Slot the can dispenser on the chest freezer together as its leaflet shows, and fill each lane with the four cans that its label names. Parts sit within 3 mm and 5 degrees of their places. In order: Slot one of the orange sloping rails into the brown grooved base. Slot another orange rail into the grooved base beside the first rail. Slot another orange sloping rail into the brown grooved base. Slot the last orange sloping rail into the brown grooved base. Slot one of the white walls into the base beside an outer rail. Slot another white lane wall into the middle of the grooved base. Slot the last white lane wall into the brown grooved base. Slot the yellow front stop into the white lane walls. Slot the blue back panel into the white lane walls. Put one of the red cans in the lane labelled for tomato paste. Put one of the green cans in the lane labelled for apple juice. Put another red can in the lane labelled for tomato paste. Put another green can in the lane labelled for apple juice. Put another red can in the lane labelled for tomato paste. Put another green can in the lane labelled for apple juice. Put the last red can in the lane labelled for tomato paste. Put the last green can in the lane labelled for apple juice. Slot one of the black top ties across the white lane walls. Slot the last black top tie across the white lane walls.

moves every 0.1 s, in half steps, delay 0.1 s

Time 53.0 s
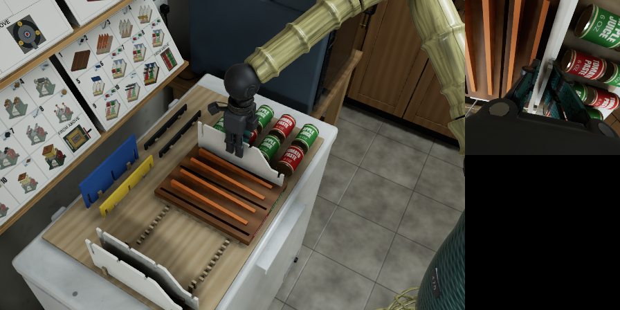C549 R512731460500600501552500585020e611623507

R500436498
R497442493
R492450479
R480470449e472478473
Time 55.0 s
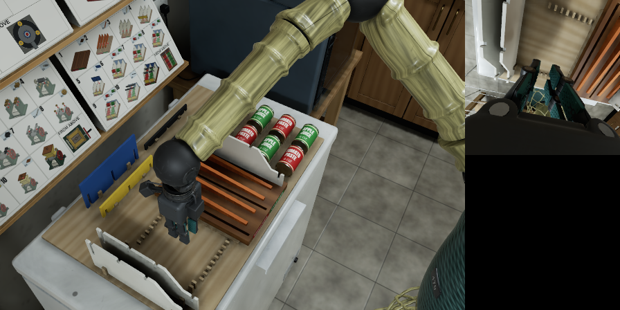C549 R479716380501600501552499585020e564611451

R472504430e469512447
R481504453
R488504470
R495502485
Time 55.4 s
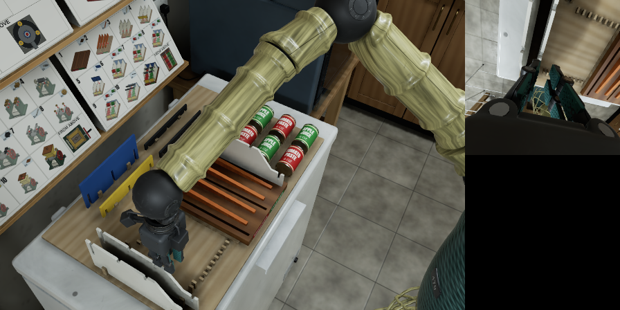C549 R473717365501600501552499585020e556613438

hold
hold
hold
R500500500
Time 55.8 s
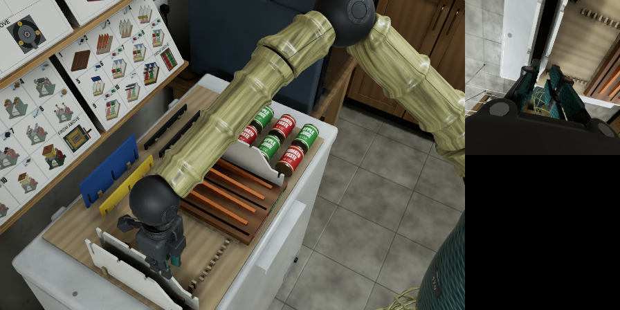C549 R472718363500600501552499585020e555614436

hold
R500500500
R500502502
hold
R500500500
hold
